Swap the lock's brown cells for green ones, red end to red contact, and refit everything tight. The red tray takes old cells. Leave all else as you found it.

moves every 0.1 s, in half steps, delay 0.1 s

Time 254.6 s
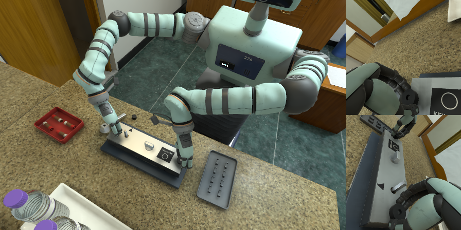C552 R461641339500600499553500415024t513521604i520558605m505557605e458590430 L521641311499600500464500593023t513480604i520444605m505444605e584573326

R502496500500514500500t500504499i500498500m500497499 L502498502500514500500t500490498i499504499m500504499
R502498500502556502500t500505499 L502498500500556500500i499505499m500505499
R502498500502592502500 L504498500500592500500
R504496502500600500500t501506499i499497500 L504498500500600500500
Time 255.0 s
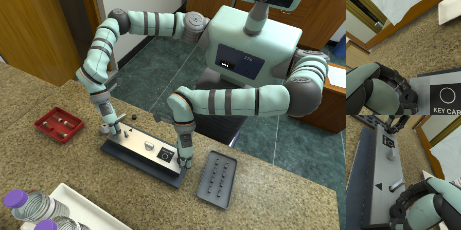C552 R461641339500600501536501407022t512522604i520558605m505557604e458587432 L521641311500600500482500598022t513478604i520444605m505445605e588574322

R504496500498598500500t501507499i499496500m500497500 L502498500500598500500
R504496500498602500500t502508498i499496499m500496499 L502498502500602500500
R504496500500608500500i499496499e510482452 L504498502502608500500
R502496500500610500500t503509498i499495499m500494499 L504498502502612500500
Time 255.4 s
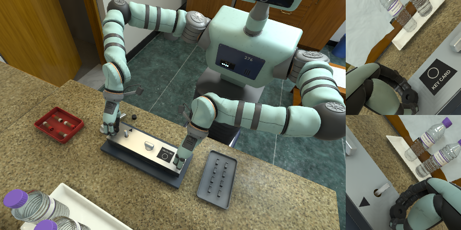C552 R461641340500600501461501408022t511523604i520557605m505557605e459580433 L521641311500600500556500583022t513478604i520444605m505445605e605582311

R502496500500612502500 L504498502500612500500
R502496500500612502500t503510498 L504498502500612502500
R502496500502612502500e544478398 L504498502502610502500
R502496500504612502500t501505499i500498499m500498499 L502498500502610500500t500496499i500503499m500503499
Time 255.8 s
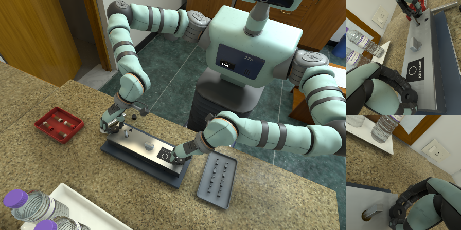C552 R461641339501600499405501469021t512522604i520556605m505555605e464576417 L521641311501600499599499512021t513477604i520443605m505444605e617591306

R504498502504610500500t500501500i500501500m500501500 L502498502502610500500t500501500i500501500m500501500
R504496500502560500500t500500499i500502500m500502500e542482442 L502498504502560502500i500499500m500499500
R502496500500470502500t500499500i500502500m500502500 L502498502502470502500t500502500i500499500m500499500
R502496504500410502500t500498500i500503500m500502500 L504496502500410498500t500502500i500498500m500498500
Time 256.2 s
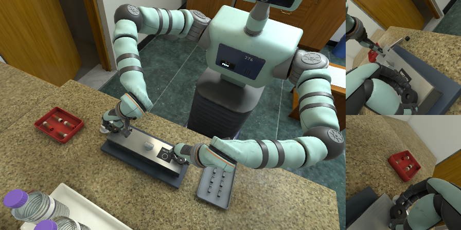C552 R461642339501600500407501537024t511521604i520557605m505557605e474570401 L521642311500600500585500447024t513479604i520442605m505443606e611599308

R502494506500392500500t500497500i500503500m500502500 L504494504500392500500t500503500i500498500m500497500
R502496502500390498500m500502500 L502496506500390502500t500503500i499498499m500497499
R500498500500390500500t501498500i500502500m500503500e465524585 L500496504500390502500i499498500
R500498500500390500500 L500496500500390502500
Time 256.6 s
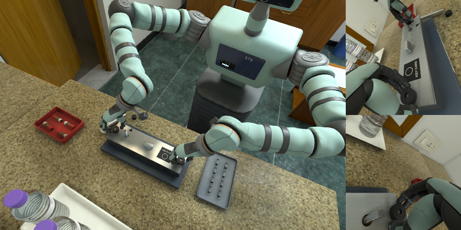C552 R462641339500600500407500463029t511518604i520560605m505560605e464574418 L521641311501600500598499519030t513481604i520439605m505439606e617588307

R502498502500390500500 L500496500500390502500m500499500
R500496504500394500500 L500496502500394500500t500501500
R498496502498398500500 L502496502500398500500
R500496500498402498500t500501500m500499500e492540508 L502496502500400500500t500500501i500501500m500501500
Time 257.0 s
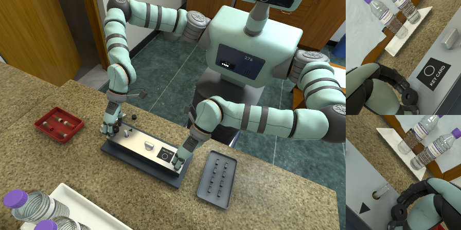C552 R462641340499600501465501406032t512517604i520562605m505562605e460578433 L521641311500600500552500585032t513482604i520438605m505438605e604580311

R498496500500400498500t500505500i500496500m500495500 L502498502500398498500t500496500i500505500m500505500
R500498500500398498500 L502496502500396498500i500505500
R504496498498458498500i500496500m500495500 L502496502500458498500t500495500i500505500m500505500
R504496500498546500500t500499500i500501500m500499500 L504496502500548498500t500498500i500501500m500499500
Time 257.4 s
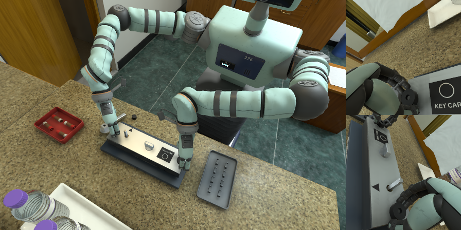C552 R461641340500600501540501408025t513521604i520559605m505558605e459587431 L521641311499600500477500597027t512481604i520441606m505441605e586573324

R506494502500592502500t500503499i499499500m500499499 L508496502500592500500t501495499i500502499m500501499
R508494500500598502500t501507498i499496499m500497498 L508496502500598502500t501491498i500503499m500502499
R504496500498598500500t501509498i499495499m500495498 L504498502500600500500t500490498m500503499e580538451
R502498500498606500500 L500500502502606498500t500491498i499506499m500504499
